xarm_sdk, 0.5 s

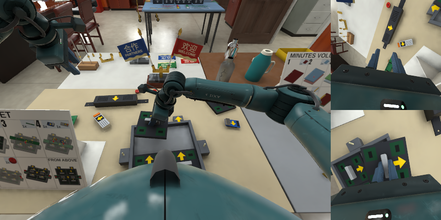R 426 53 109, 4 39 -92, 100 -9 0, 14. L 508 303 310, 46 9 -89, -86 -20 -47, 34. Base. Head 0 49. Camera 108 0 539, 66 0 -75, 0 -100 0
right.set_servo_cartesian([425.6, 53.0, 109.3, 179.8, -23.2, 84.8])
right.set_gripper_position(106)
left.set_servo_cartesian([507.7, 302.9, 309.8, -152.3, -1.0, -77.7])
left.set_gripper_position(260)
base.move(0.0, 0.0, 0.0)
head.move(-0.1, 48.6)

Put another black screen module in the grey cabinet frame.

right.set_servo_cartesian([390.3, 72.4, 81.2, 180.4, -23.1, 96.5])
right.set_gripper_position(4)
left.set_servo_cartesian([507.6, 302.8, 310.0, -152.2, -1.0, -77.7])
base.move(0.0, 0.1, 0.0)
